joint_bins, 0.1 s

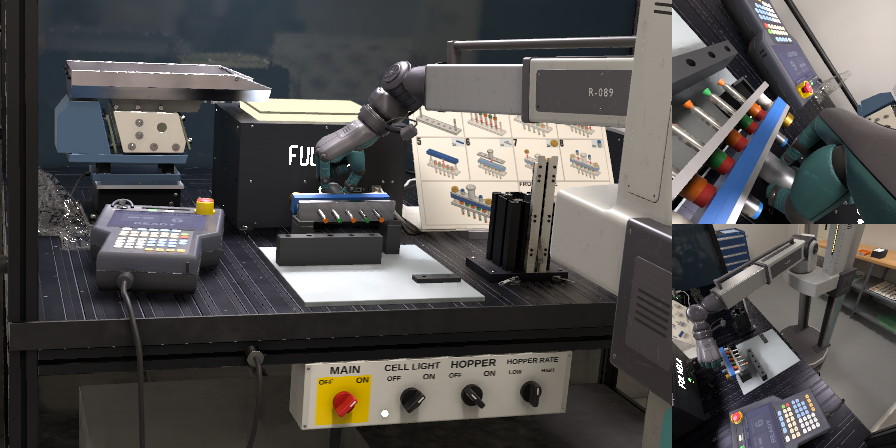R joints -16 83 225 36 -65 -88, 751 309 93, 21 0 -98, 1 100 0, 3, tips 14 30 121, 16 63 122, 7 33 70, -8 29 64, -17 31 57. Torso joints 673. Base. Camera -1113 893 509, 93 -29 -23, -29 -96 6

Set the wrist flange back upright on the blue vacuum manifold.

127 128 125 127 131 127 0 128 128 128 128 128 128 128 128 128 128 128 128 128 128 128 128 128 128 128
